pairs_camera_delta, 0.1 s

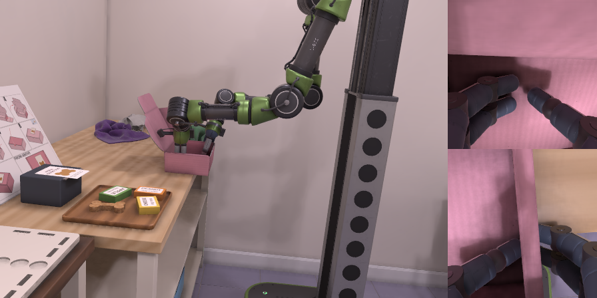R -82 27 1640, -36 90 27, 6 -27 96, 5, tips 0 -7 140, 12 15 146, -12 14 145. L -152 48 1497, -5 89 45, 6 -44 89, 9, tips 0 14 146, 12 -12 146, -12 -12 147. Base. Camera 414, 8 -97 -22

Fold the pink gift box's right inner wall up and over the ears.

R: position x=+0 y=+1 z=-1 rotation rx=-0.3 ry=-1.6 rz=+8.1 grip=-2 thumb thumb_x=+0 thumb_y=-2 thumb_z=+2 index index_x=+0 index_y=-5 index_z=-1 middle middle_x=+0 middle_y=-4 middle_z=-1 | L: position x=+3 y=+8 z=+2 rotation rx=-0.1 ry=+0.5 rz=-1.8 grip=+19 thumb thumb_x=+0 thumb_y=+0 thumb_z=+0 index index_x=+0 index_y=-22 index_z=+7 middle middle_x=+0 middle_y=-16 middle_z=+5 | base forward=+0 left=+0 turn_left=+0.0
